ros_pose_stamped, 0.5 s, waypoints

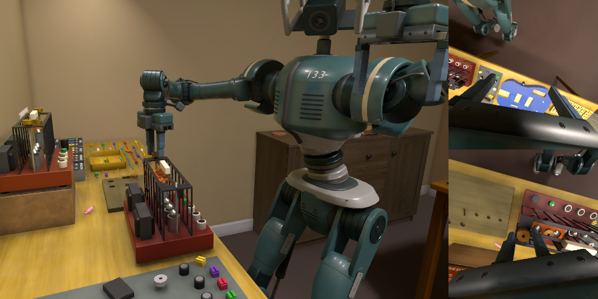R 421 -266 186, 0 0 -100, -29 96 0, 33. L 252 332 408, 0 0 -100, 0 100 0, 110. Base. Camera 767 612 437, -54 -80 -25, -83 56 2
right_pose: {position: {x: 0.4212, y: -0.2663, z: 0.1863}, orientation: {x: -0.149, y: 0.989, z: -0.001, w: 0.001}}
right_gripper: {position: 0.0327}
left_pose: {position: {x: 0.2521, y: 0.3319, z: 0.4081}, orientation: {x: -0.001, y: 1.000, z: 0.000, w: 0.001}}
left_gripper: {position: 0.1100}
base: {forward: 0.0000, left: 0.0000, turn_left: 0.000}

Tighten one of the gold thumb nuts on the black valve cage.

right_pose: {position: {x: 0.4214, y: -0.2668, z: 0.1857}, orientation: {x: -0.177, y: 0.984, z: -0.001, w: 0.000}}
right_gripper: {position: 0.0000}
left_pose: {position: {x: 0.2522, y: 0.3319, z: 0.4084}, orientation: {x: -0.001, y: 1.000, z: 0.000, w: 0.001}}
